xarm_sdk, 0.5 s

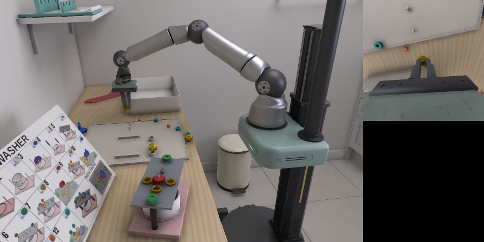R 626 -280 878, 1 0 -100, 100 -10 1, 14. Base. Camera 489 995 1372, -9 -90 -42, -99 11 -3
arm.set_servo_cartesian([626.2, -280.1, 878.0, 179.7, -0.1, 84.3])
arm.set_gripper_position(105)
base.move(0.0, 0.0, 0.0)

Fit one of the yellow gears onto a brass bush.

arm.set_servo_cartesian([607.2, -177.6, 920.1, 179.9, -0.3, 81.8])
arm.set_gripper_position(4)
base.move(0.0, 0.1, 0.0)
